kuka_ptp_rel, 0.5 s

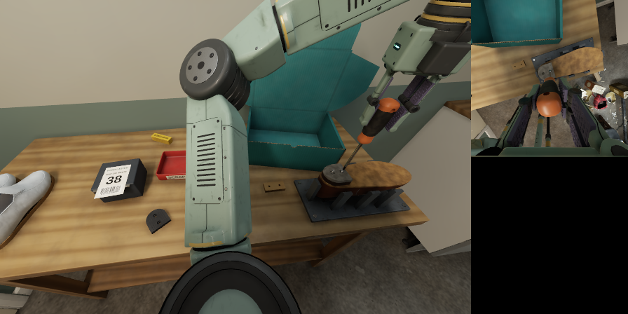R joints -7 119 59 91 58 115 -85, 510 -313 311, 2 -2 -100, -26 -97 1, 32. Torso joints 619. Base. Head -4 46. Camera 236 -5 499, 69 -5 -72, -7 -100 0

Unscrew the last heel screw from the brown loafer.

PTP_REL {A1 0.53, A2 0.08, A3 0.34, A4 -0.55, A5 0.31, A6 -0.17, A7 61.42}
GRIP(23.5)
